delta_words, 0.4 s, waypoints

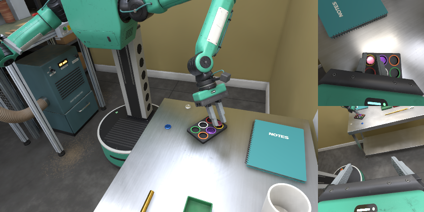R -601 275 726, 72 64 -27, -37 3 -93, 110. L 161 510 553, 26 82 -51, -89 0 -45, 24. Camera 542, -6 61 79, 100 10 0

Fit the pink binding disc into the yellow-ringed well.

R right 0 tipaway 0 L right 1 down 7 tipaway 0 close 24
